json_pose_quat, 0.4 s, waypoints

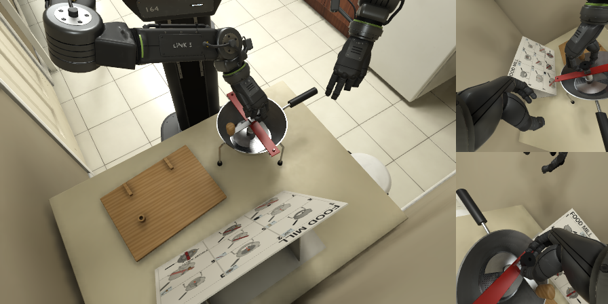R 390 170 198, 0 0 -100, 79 62 0, 22, tips 13 20 104, 20 55 106, 5 55 105, -8 36 50, -18 34 45. L 416 348 305, 0 0 -100, -85 53 0, 36, tips 12 -15 105, 20 -64 105, 5 -64 106, -8 -34 56, -18 -33 50. Base. Camera 849 50 857, -47 5 -88, 13 99 -1
{"right": {"position": [0.390, 0.170, 0.198], "rotation": [0.001, -0.438, -0.899, 0.000], "gripper": 0.022, "thumb": [0.013, 0.020, 0.104], "index": [0.020, 0.055, 0.106], "middle": [0.005, 0.055, 0.105], "ring": [-0.008, 0.036, 0.050], "little": [-0.018, 0.034, 0.045]}, "left": {"position": [0.416, 0.348, 0.305], "rotation": [0.001, 0.483, -0.876, -0.002], "gripper": 0.036, "thumb": [0.012, -0.015, 0.105], "index": [0.020, -0.064, 0.105], "middle": [0.005, -0.064, 0.106], "ring": [-0.008, -0.034, 0.056], "little": [-0.018, -0.033, 0.050]}, "base": [0.000, 0.000, 0.000]}

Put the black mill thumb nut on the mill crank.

{"right": {"position": [0.390, 0.169, 0.187], "rotation": [0.006, -0.438, -0.899, 0.000], "gripper": 0.007, "thumb": [0.013, 0.025, 0.103], "index": [0.020, 0.050, 0.105], "middle": [0.005, 0.053, 0.104]}}
